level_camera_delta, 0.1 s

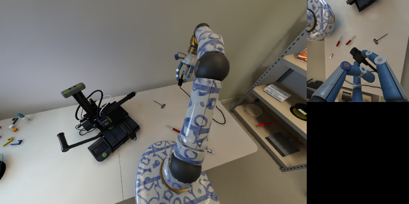R 173 444 538, -26 92 -31, 18 36 92, 30, tips 0 28 102, 19 7 151, -19 7 151. Base. Camera 1530, 0 78 63, 100 0 0

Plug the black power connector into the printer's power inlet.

R452487521504507503485t500500500i487498496m513498496
